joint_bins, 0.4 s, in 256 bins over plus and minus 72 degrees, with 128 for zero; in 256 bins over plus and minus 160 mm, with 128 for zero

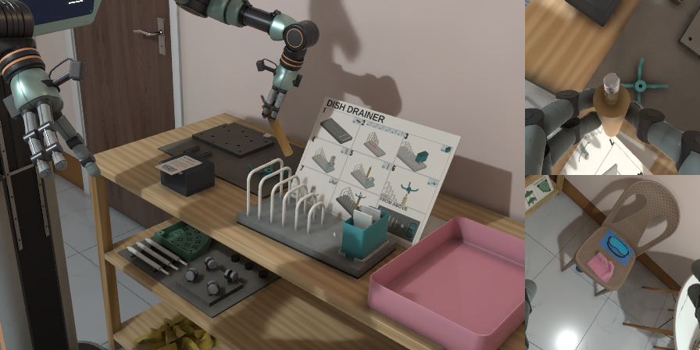R joints 8 14 137 6 -104 61, 505 -285 1231, 65 -9 -75, 41 -79 45, 126, tips 0 -75 146, 12 74 147, -12 74 147. L joints -9 60 89 61 -101 -70, 301 544 1027, -35 -2 -94, -34 93 11, 17, tips 0 18 145, 12 -17 146, -12 -16 147. Torso joints 930. Base. Camera 1174 -802 1606, -50 75 -43, 83 56 1

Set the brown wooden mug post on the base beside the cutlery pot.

128 128 128 128 128 128 255 128 128 128 128 128 128 128 128 128 138 123 125 138 129 152 5 128 128 128 128 128 128 128 128 128 128 128 128 128
